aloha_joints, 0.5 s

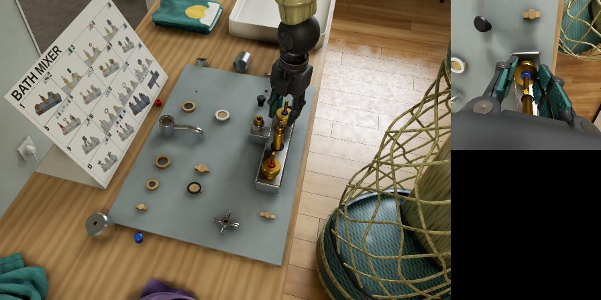R joints 125 6 11 132 -115 -14 -101, 497 -167 87, 0 -1 -100, -63 78 0, 39. Torso joints 816. Camera 845 462 797, -18 -60 -78, -96 29 0
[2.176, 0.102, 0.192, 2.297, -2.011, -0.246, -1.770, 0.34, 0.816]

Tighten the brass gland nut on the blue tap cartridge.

[2.093, 0.376, 0.365, 2.298, -1.871, -0.526, -0.980, 0.26, 0.816]
